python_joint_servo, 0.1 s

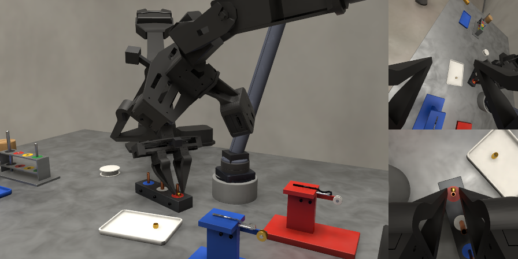R joints 77 19 106 19 31 141, 137 9 39, -7 45 -89, 98 20 2, 18. L joints 50 -35 135 7 29 -157, 261 209 227, 45 -63 -63, -50 -76 41, 66. Camera 340 694 321, -33 -92 -21, -94 33 -1
right.servo_j([1.342, 0.326, 1.856, 0.330, 0.542, 2.461])
right.gripper.move(0.018)
left.servo_j([0.876, -0.612, 2.357, 0.126, 0.514, -2.747])
left.gripper.move(0.066)

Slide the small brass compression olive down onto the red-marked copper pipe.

right.servo_j([1.342, 0.324, 1.850, 0.317, 0.562, 2.477])
